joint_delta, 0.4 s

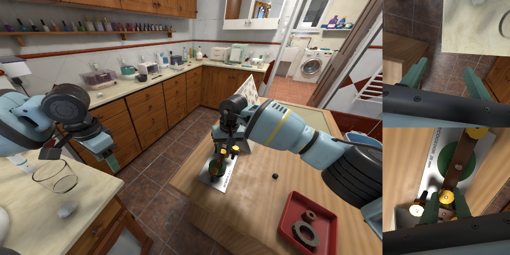R joints 112 13 -79 69 -100 96 42, 599 -65 80, 0 0 -100, -23 97 1, 27. L joints 113 67 -72 122 94 -102 34, 427 317 151, 1 0 -100, 36 93 0, 69. Torso joints 371. Base. Head 9 37. Camera 213 13 486, 79 12 -60, 15 -99 0

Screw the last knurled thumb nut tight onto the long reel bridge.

R494499510501491505700490 B500500500
